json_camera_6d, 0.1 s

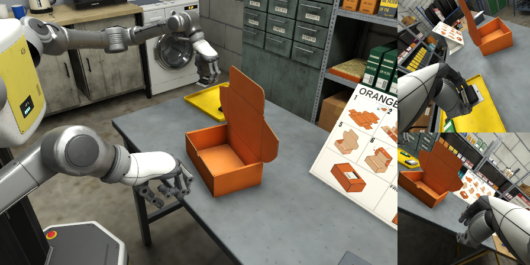R -62 131 650, 21 77 61, 88 -42 22, 26, tips 15 30 134, 25 71 136, 7 72 135, -11 44 72. L 31 -222 1299, 2 83 56, -73 -37 58, 38, tips 14 -22 134, 25 -76 136, 7 -76 135, -11 -46 60. Base. Camera 667, -3 -84 -55
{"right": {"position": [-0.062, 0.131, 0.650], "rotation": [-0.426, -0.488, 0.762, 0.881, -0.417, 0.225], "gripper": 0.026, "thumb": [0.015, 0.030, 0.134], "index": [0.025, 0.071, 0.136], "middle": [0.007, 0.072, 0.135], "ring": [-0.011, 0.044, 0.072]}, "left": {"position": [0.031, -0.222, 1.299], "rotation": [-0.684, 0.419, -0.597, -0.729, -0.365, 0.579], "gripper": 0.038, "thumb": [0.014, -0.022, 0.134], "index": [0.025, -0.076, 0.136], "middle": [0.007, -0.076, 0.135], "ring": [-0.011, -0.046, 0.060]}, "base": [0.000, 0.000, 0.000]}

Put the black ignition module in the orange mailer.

{"right": {"position": [-0.062, 0.130, 0.650], "rotation": [-0.426, -0.488, 0.762, 0.880, -0.418, 0.224], "gripper": 0.026, "thumb": [0.015, 0.029, 0.134], "index": [0.025, 0.071, 0.136], "middle": [0.007, 0.072, 0.135], "ring": [-0.011, 0.044, 0.072]}, "left": {"position": [0.009, -0.199, 1.255], "rotation": [-0.598, 0.452, -0.662, -0.801, -0.311, 0.511], "gripper": 0.023, "thumb": [0.016, -0.054, 0.124], "index": [0.023, -0.060, 0.131], "middle": [0.006, -0.061, 0.130], "ring": [-0.011, -0.046, 0.060]}, "base": [0.000, 0.000, 0.000]}
